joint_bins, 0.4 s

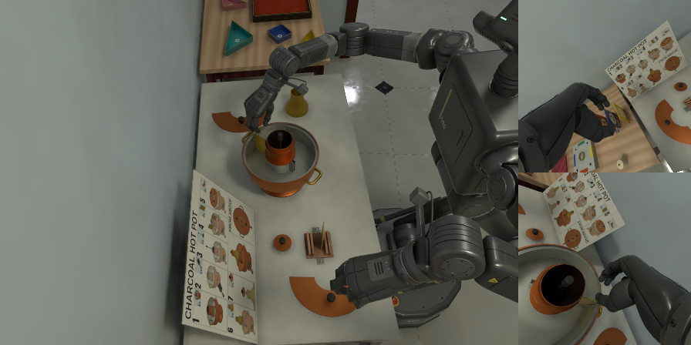R joints 68 43 -58 89 70 -65 -2, 576 -191 969, 6 -2 -100, 77 64 3, 21, tips 15 29 124, 23 65 125, 7 65 125, -10 40 65, -21 39 59. L joints 10 109 17 107 103 -72 23, 398 422 1202, 0 -1 -100, -100 0 0, 36, tips 15 -21 124, 24 -72 126, 6 -73 125, -10 -40 65, -21 -39 59. Torso joints 305. Base. Camera 547 658 1932, 3 -57 -82, -100 3 -6

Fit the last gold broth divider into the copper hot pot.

138 93 106 155 58 92 226 57 128 128 128 128 128 128 128 128 128 128 128 128 128 128 128 128 128 128 128 128 128 128 95 128 128 128 128 128 128 128 128 128 128 128 128 128 128 128 128 128 128 128
